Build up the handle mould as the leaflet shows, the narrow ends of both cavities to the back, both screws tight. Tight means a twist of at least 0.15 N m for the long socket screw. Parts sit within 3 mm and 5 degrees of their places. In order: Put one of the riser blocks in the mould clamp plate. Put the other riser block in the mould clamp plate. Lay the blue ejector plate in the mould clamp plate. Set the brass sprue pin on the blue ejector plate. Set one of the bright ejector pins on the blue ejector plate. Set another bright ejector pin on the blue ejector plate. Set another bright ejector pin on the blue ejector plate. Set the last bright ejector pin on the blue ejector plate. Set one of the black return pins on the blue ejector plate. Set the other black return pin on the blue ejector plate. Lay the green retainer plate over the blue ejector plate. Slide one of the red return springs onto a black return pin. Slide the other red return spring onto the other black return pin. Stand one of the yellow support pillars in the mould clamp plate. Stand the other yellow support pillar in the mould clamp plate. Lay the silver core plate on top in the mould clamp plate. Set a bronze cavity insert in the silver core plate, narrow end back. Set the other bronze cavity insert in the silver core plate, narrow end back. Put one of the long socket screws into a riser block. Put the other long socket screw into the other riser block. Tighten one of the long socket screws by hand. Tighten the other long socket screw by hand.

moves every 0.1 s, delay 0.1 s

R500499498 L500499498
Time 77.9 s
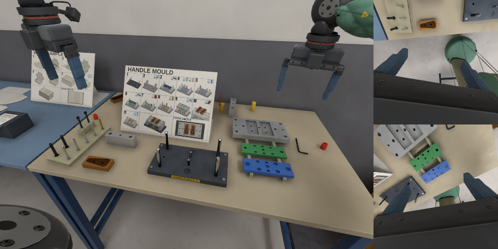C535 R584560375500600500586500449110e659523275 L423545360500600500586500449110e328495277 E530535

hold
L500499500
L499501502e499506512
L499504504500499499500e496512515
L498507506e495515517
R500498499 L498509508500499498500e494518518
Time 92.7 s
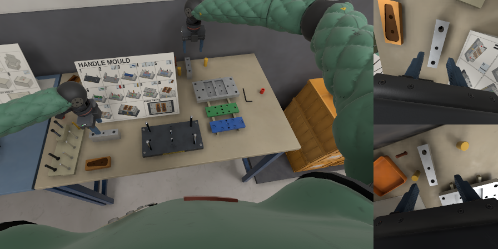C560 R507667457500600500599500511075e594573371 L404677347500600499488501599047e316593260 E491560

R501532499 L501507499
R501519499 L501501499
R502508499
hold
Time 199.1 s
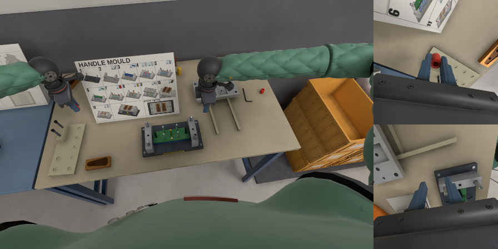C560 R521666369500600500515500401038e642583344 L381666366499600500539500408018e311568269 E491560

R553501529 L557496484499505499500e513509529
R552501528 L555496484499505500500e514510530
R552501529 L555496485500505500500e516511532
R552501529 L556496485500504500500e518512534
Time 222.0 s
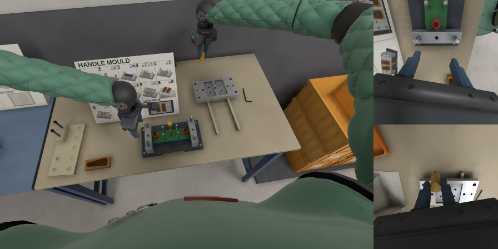C560 R518659441500600501591500542021e615570364 L446666339500600501493501400062e338550317 E491560

R482496445499487500500 L450502471500493501500e463498450
R483496446499487500500 L450503471499493500500e465496447
R483497446499486500500e499500501 L449503472499492500500e468498442
R483498446499486500500 L450504471500492501500e470501440
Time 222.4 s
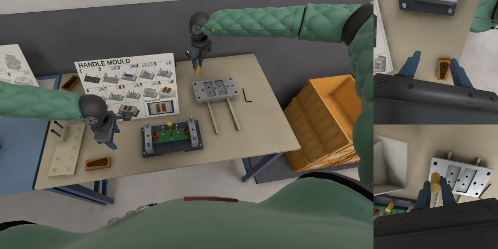C560 R511658419500600501581500559021e620570362 L425668327500600500504500400062e321549293 E491560

R482496446500487500500 L452505472500492501500
R484498447500487500500 L461515477500494500500e482515448
R484498448499487500500 L470527482500496500500e490520465
R485498449499487500500 L484537489500497501500
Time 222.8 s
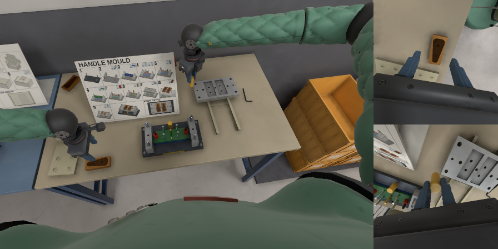C560 R503657397500600501568499574021e621569362 L405671317501600500515500401062e309551266 E491560

R484497448499487500500 L494541497
R485498448499487500500 L501535500e507520518
R483496446500486500500 L501522500e504520506
R484495446500487500500 L501509498e502513501
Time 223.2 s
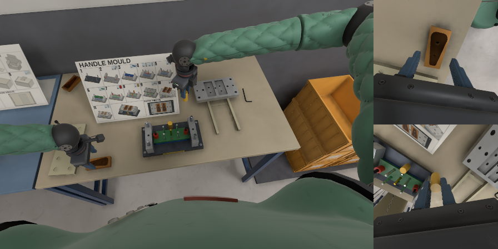C560 R496657376500600500553500585021e618570363 L400688315500600500517500401062e310560267 E491560

R484495445500487500500 Le501505501
R483496444500486500500
R484498446499487500500
R485505450499488500500
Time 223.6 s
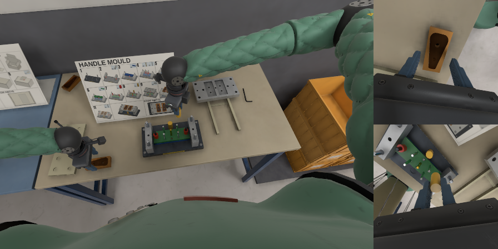C560 R489656353500600501535499594021e611572366 L400690314500600500517500401062e310563265 E491560

R487514456500489500500
R491529469500492501500
R495542481500495501500
R500547492
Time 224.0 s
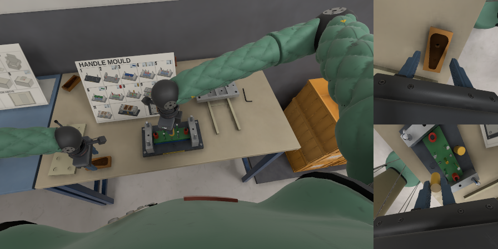C560 R483662336500600501520499598021e601579369 L401690315500600500517500401062e310563265 E491560

R501544496
R502531499500500500500
R501520499
R500508500
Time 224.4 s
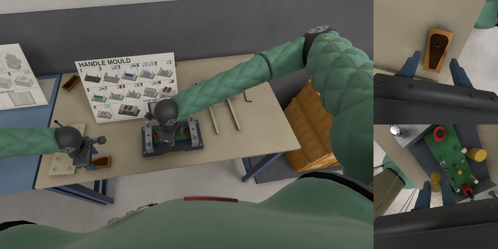C560 R483681334500600500518500598021e599590366 L401690315500600500517500401062e310563265 E491560

R501502499
hold
hold
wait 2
R502499500
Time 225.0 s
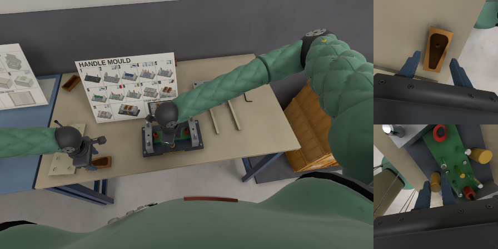C560 R483683334500600500518500598021e599591366 L401690315500600500517500401062e310563265 E491560

R503499500 L503498500
hold
hold
hold
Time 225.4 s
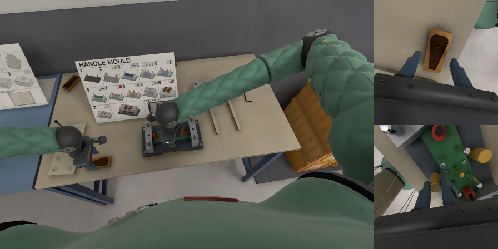C560 R483683334500600500518500598021e599591366 L401690315500600500517500401062e310563266 E491560

R501504499
R501509499
R501509499
R501506499
R501503499
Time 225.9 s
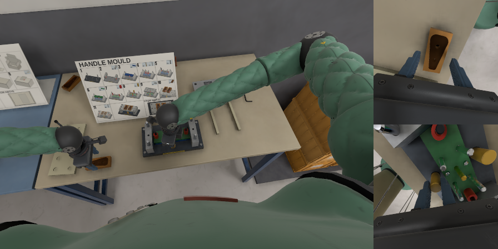C560 R483686334500600500518500598021e599593365 L401690315500600500517500401062e310563266 E491560

hold
hold
R501499499500500500511
hold
hold
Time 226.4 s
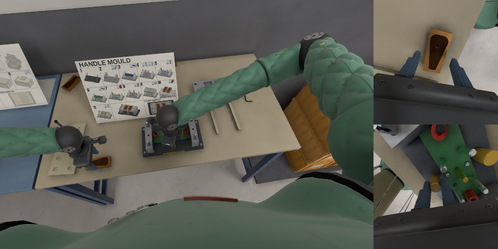C560 R483688334500600500518500598021e598593365 L401690315500600500517500401062e310563266 E491560

hold
hold
hold
R501489499
R501476500
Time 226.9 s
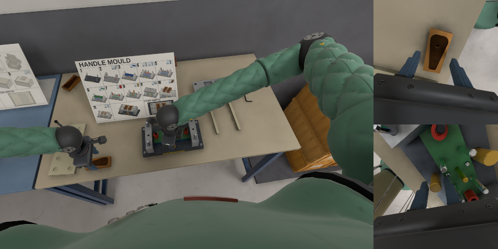C560 R483687334500600500518500598032e598593365 L401690315500600500517500401062e310563266 E491560

R502459502500501500500
R505451504500503500500
R513456516500507500500
R522468529500512500500
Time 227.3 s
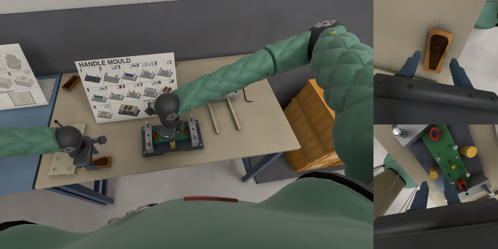C560 R484671336500600500521500598032e601585367 L401690315500600500517500401062e310563266 E491560

R529484541500517500500
R532496547500520500503
R533502548500520500500 L501499499
R533502548500520500500
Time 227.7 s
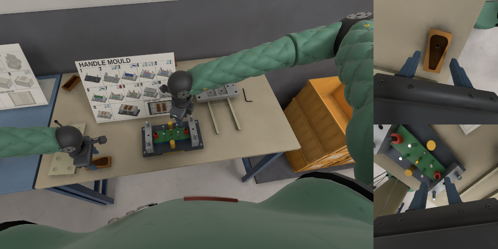C560 R496665353500600500545500589035e615578363 L401690315500600500517500401062e310563266 E491560

R532502547500520500500
R533502548500520500500
R533502547501520500500
R534502548501520500500e516495491
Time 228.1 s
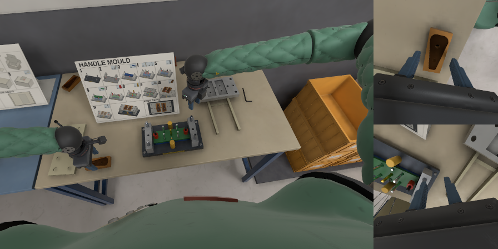C560 R509667374500600500568500573035e628576357 L401690315500600500517500401062e310563265 E491560

R534502548500520500500e513495493
R533501549500520500500e510497494
R534502549501521500500e507500495
R533503547501520500500
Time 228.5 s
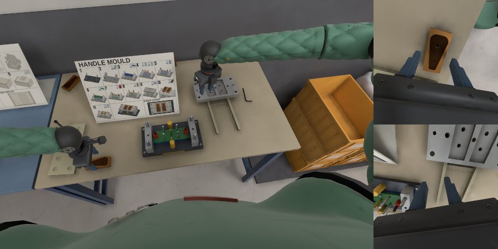C560 R522668394500600499587500550035e635573352 L401690315500600500517500401062e309563265 E491560

R533509547501520500500
R530516543500518500500
R523528533500514500500
R515535522501509500500
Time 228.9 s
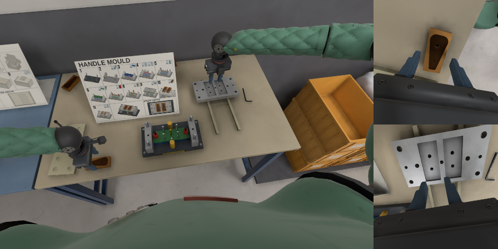C560 R535673413500600499597500525035e637574351 L401690315500600500517500401062e309563265 E491560

R508532510501505500500
R503519502
R501509498
hold
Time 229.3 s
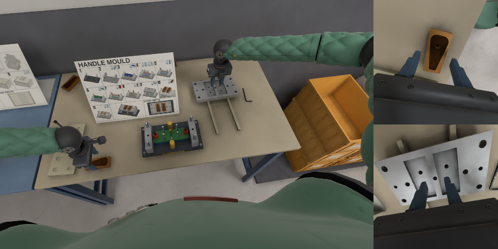C560 R538684417500600500598500518035e635580350 L401690314500600500517500401062e309563265 E491560

R501499499
hold
hold
hold
R500499499
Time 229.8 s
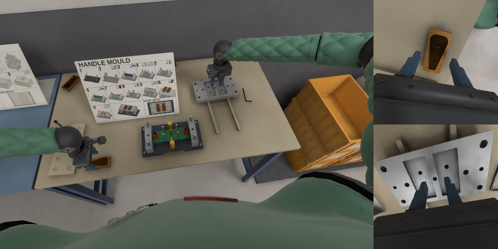C560 R538685417500600500598500518035e635581351 L401690315500600500517500401062e309563265 E491560

hold
R500499499
hold
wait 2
R501503499
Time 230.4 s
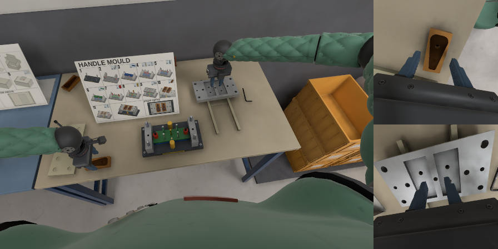C560 R538685417500600500598500518035e634581351 L401690315500600500517500401062e309563265 E491560

R501508499
R501512499
R501513499
R501511499
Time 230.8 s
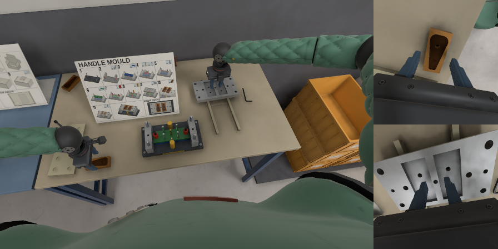C560 R538689417500600500598500518035e633582351 L401690315500600500517500401062e309563265 E491560

R501506499
R501502499
hold
hold
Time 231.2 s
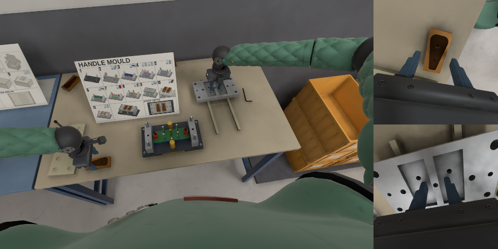C560 R538692417500600500598500518035e633584351 L401690315500600500517500401062e309563265 E491560

R501498499500500500465
hold
hold
hold
hold
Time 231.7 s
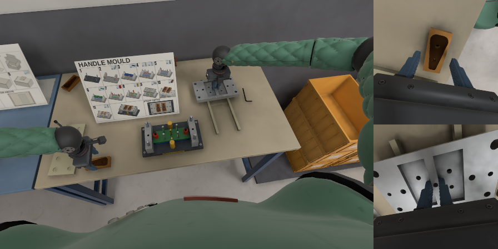C560 R538692417500600500598500518015e633584351 L401690315500600500517500401062e309563265 E491560

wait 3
R501488500
R501475500e499489504
R500455500e504478504
R500436498e508474502
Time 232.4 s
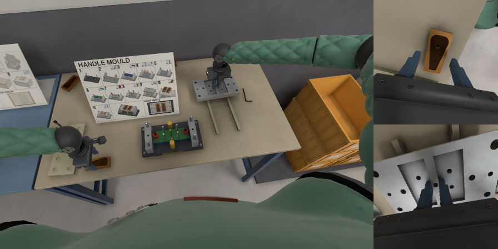C560 R538688417500600500598500518015e633582350 L401690314500600500517500401062e309563264 E491560

R498431493e509476500
R497438485e508479499
R494458469e508487497
R492474456e509495494
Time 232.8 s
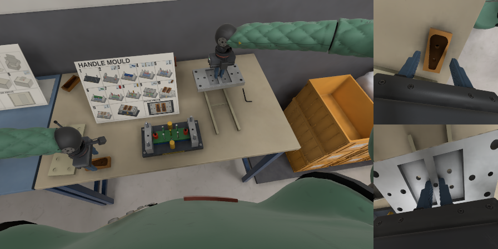C560 R537664412500600500598500518015e639572349 L401690314500600500517500401062e309563264 E491560

R490488445e509499493
R490493443e506502494
R488495442500500500500e503505496
R484496443e498506500
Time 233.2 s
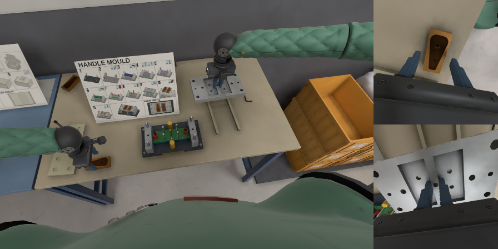C560 R533661390500600500598500518015e645570345 L401690314500600500517500401062e309563265 E491560

R477497445e491510505
R471498448500501501500e483513510
R463498454e473514517
R458499460e466514522
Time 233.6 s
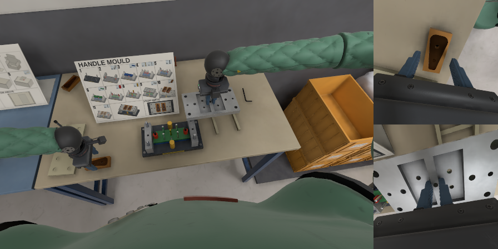C560 R522662368500600501599500516015e643574346 L400690315500600500517500401062e309563265 E491560

R453499466e458517525
R449499469e451520526
R448499475e448517526
R447499475499500501500e444518524
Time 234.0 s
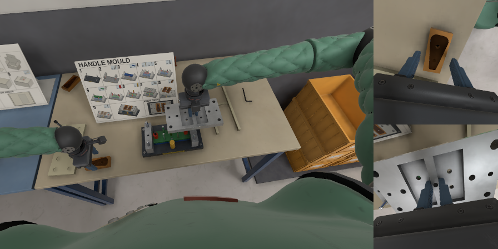C560 R502664355500600500599499516015e628581355 L401690315500600500517500401062e309563265 E491560

R453498478e449516519
R458498480e453515515
R472501487e467512509
R488503493e482507504
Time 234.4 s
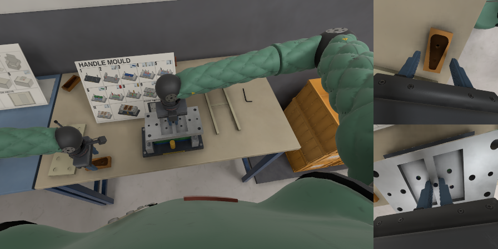C560 R483666346500600500599500516015e608589363 L401690314500600500517500401062e310563265 E491560

R498500497e492502502
R501496499e495500501
Re496499502
hold
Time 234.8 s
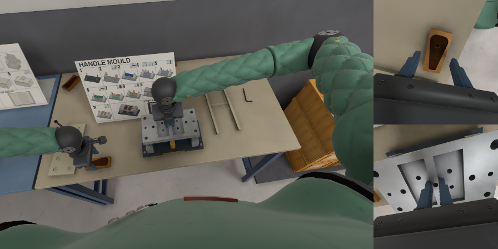C560 R481668346500600500599500516015e604591364 L401690315500600500517500401062e310563265 E491560

R501495499501501500500
R501498498 L500503499
R501502498 L501508499e502510503
R502504499500501499500 L501513498e503515502
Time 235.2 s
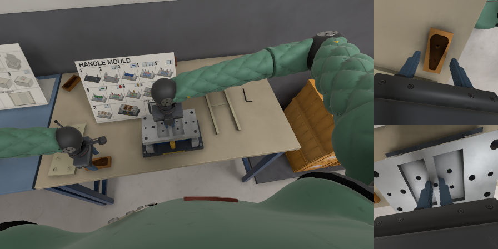C560 R481669346500600500599500515015e604591364 L401691315500600500517500401062e310563266 E491560

R502504499 L501514498e503513504
R501503499 L501511499500501500500e503508507
R501505499 L501507499
R501508499 L501502499500500500500
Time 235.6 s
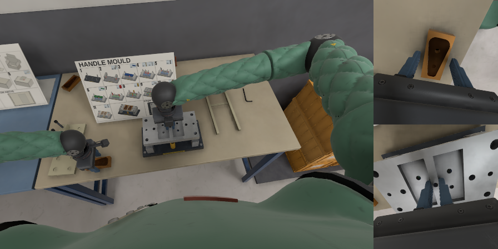C560 R481673346501600500599499514015e603593363 L401697314500600500516500401062e311568266 E491560

R501511499 L501499499
R501508499
R501504499
hold
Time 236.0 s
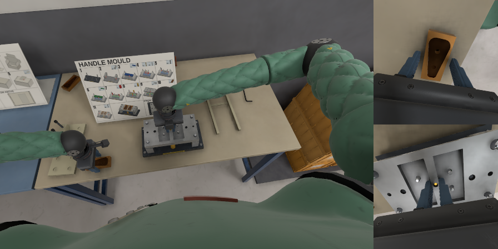C560 R481679346501600500599499514015e603596362 L401697314500600500517500401062e311569266 E491560

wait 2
R501500499500500500513 L501498499500500500460
L501498499500500500460
L501499499500500500460
L501499499500500500460
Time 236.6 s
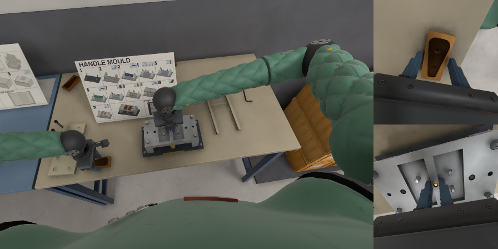C560 R481679346501600500599499514025e602597362 L401697315500600500517500401045e311569266 E491560

L501499499500500500490
L501499499500500500490
L501499499500500500490
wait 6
R502498499
hold
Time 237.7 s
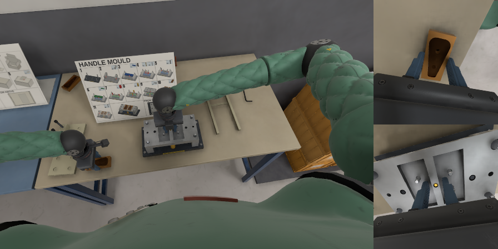C560 R481679346501600500599499514028e602597362 L401697315500600500517500401046e311569266 E491560

hold
hold
R502488499 L501489499
R503477499 L501476499
